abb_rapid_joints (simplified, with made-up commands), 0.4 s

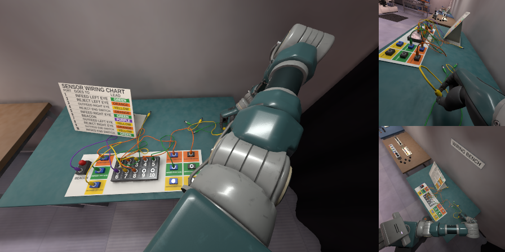R joints -14 103 -68 80 26 57 58, 190 -524 86, -15 34 -93, 91 42 1, 2, tips 12 34 125, 17 57 126, 7 45 62, -10 44 56, -22 41 51. Torso joints 856. Base. Head -53 55. Camera 95 -66 706, 35 -45 -82, -80 -61 0
MoveAbsJ [-14.0,102.7,-68.2,79.7,26.3,56.8,57.7], v10, fine, tool0;
g_MoveTo 2.3;
Set_thumb [11.8,34.0,124.5];
Set_index [16.7,57.4,126.0];
Set_middle [6.6,45.3,62.0];
Set_ring [-9.9,43.5,55.6];
Set_little [-22.3,41.4,51.1];
Set_torso [855.7];
Set_base [0.0,0.0,0.0];
Set_head [-52.7,54.8];

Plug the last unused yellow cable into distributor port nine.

MoveAbsJ [-14.8,100.9,-66.5,76.6,23.6,59.5,61.5], v40, fine, tool0;
g_MoveTo 0.0;
Set_thumb [14.8,49.0,120.5];
Set_index [18.5,42.8,120.9];
Set_middle [6.5,45.3,62.4];
Set_ring [-10.0,43.2,55.7];
Set_little [-21.7,41.7,52.0];
Set_base [-0.1,0.1,0.0];
Set_head [-52.7,54.7];
